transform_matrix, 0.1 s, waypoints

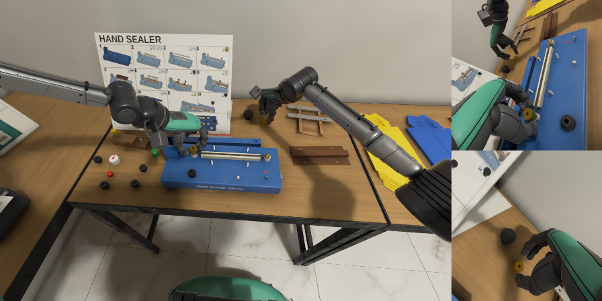R 667 -92 41, 1 0 -100, 96 26 1, 33, tips 15 23 124, 24 71 125, 6 71 125, -10 40 66, -21 39 59. L 477 129 79, -1 0 -100, -64 77 0, 27, tips 15 -26 124, 23 -68 125, 6 -68 126, -10 -40 66, -21 -39 59. Base. Head 4 43. Camera 151 6 495, 61 6 -79, 8 -100 -1
right matrix: -0.264 0.965 0.007 0.667 0.965 0.264 0.004 -0.092 0.001 0.008 -1.000 0.041; gripper: 0.033; thumb: 0.015 0.023 0.124; index: 0.024 0.071 0.125; middle: 0.006 0.071 0.125; ring: -0.010 0.040 0.066; little: -0.021 0.039 0.059
left matrix: -0.770 -0.638 -0.006 0.477 -0.638 0.770 -0.001 0.129 0.005 0.003 -1.000 0.079; gripper: 0.027; thumb: 0.015 -0.026 0.124; index: 0.023 -0.068 0.125; middle: 0.006 -0.068 0.126; ring: -0.010 -0.040 0.066; little: -0.021 -0.039 0.059
base: 0.000 0.000 0.000
head: 0.077 0.746

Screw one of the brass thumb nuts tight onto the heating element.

right matrix: -0.264 0.964 0.007 0.667 0.964 0.264 0.003 -0.092 0.001 0.008 -1.000 0.041; thumb: 0.015 0.023 0.125; ring: -0.010 0.041 0.064
left matrix: -0.442 -0.897 -0.008 0.477 -0.897 0.442 -0.003 0.128 0.006 0.006 -1.000 0.079; thumb: 0.015 -0.025 0.124; index: 0.023 -0.067 0.125; ring: -0.010 -0.040 0.065; little: -0.021 -0.039 0.058
head: 0.078 0.741
